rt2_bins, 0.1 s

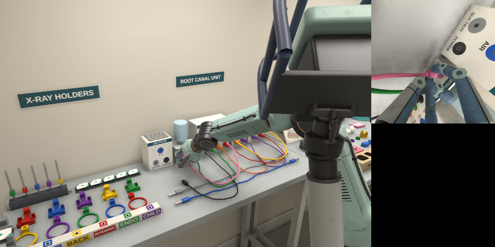R 628 159 38, 71 2 -70, 70 2 71, 20, tips 0 28 102, 13 -3 143, -12 -3 143. Base. Camera -197 583 553, 83 -44 -36, -47 -88 -2

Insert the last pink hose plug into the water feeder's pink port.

0 130 128 127 128 128 128 246 128 128 128 128 128 128 128 128 128 128 128 128
